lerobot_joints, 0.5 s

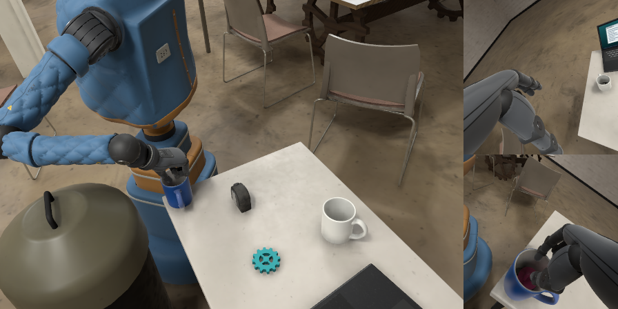R joints -42 58 29 128 90 -60 -39, 280 -349 104, -10 11 -99, 62 79 2, 9, tips 16 29 123, 25 64 125, 6 44 73, -13 41 65. L joints 136 -5 -81 63 -91 99 -112, 484 -86 590, 0 0 -100, -100 0 0, 96, tips 17 13 122, 29 -106 123, 6 -107 125, -18 -107 121. Torso joints 350. Camera 757 -971 815, -32 68 -65, 93 34 -10
{"right_j1.pos": -41.6, "right_j2.pos": 58.2, "right_j3.pos": 28.8, "right_j4.pos": 128.0, "right_j5.pos": 89.5, "right_j6.pos": -59.7, "right_j7.pos": -39.5, "right_grip.pos": 9, "right_thumb_x.pos": 16.3, "right_thumb_y.pos": 28.8, "right_thumb_z.pos": 123.0, "right_index_x.pos": 25.1, "right_index_y.pos": 64.3, "right_index_z.pos": 124.6, "right_middle_x.pos": 5.6, "right_middle_y.pos": 43.9, "right_middle_z.pos": 73.2, "right_ring_x.pos": -13.2, "right_ring_y.pos": 40.6, "right_ring_z.pos": 64.7, "left_j1.pos": 136.0, "left_j2.pos": -4.7, "left_j3.pos": -81.0, "left_j4.pos": 63.3, "left_j5.pos": -91.1, "left_j6.pos": 99.3, "left_j7.pos": -111.7, "left_grip.pos": 100, "left_thumb_x.pos": 16.9, "left_thumb_y.pos": 12.6, "left_thumb_z.pos": 122.0, "left_index_x.pos": 29.1, "left_index_y.pos": -106.0, "left_index_z.pos": 123.5, "left_middle_x.pos": 5.6, "left_middle_y.pos": -106.9, "left_middle_z.pos": 124.6, "left_ring_x.pos": -18.0, "left_ring_y.pos": -107.0, "left_ring_z.pos": 121.0, "t1.pos": 350.3}

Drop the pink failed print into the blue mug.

{"right_j1.pos": -40.1, "right_j2.pos": 61.3, "right_j3.pos": 37.8, "right_j4.pos": 131.5, "right_j5.pos": 94.7, "right_j6.pos": -66.0, "right_j7.pos": -32.7, "right_grip.pos": 28, "right_thumb_x.pos": 16.3, "right_thumb_y.pos": 14.0, "right_thumb_z.pos": 124.2, "right_index_x.pos": 26.1, "right_index_y.pos": 78.2, "right_index_z.pos": 125.3, "right_middle_x.pos": 5.6, "right_middle_y.pos": 44.0, "right_middle_z.pos": 74.8, "right_ring_x.pos": -13.3, "right_ring_y.pos": 40.5, "right_ring_z.pos": 66.3, "left_j1.pos": 136.0, "left_j2.pos": -4.8, "left_j3.pos": -81.0, "left_j4.pos": 63.3, "left_j5.pos": -91.1, "left_j6.pos": 99.3, "left_j7.pos": -111.7, "left_grip.pos": 100, "left_thumb_x.pos": 16.9, "left_thumb_y.pos": 12.6, "left_thumb_z.pos": 122.0, "left_index_x.pos": 29.1, "left_index_y.pos": -106.0, "left_index_z.pos": 123.5, "left_middle_x.pos": 5.6, "left_middle_y.pos": -106.9, "left_middle_z.pos": 124.6, "left_ring_x.pos": -18.0, "left_ring_y.pos": -107.0, "left_ring_z.pos": 121.0, "t1.pos": 350.4}
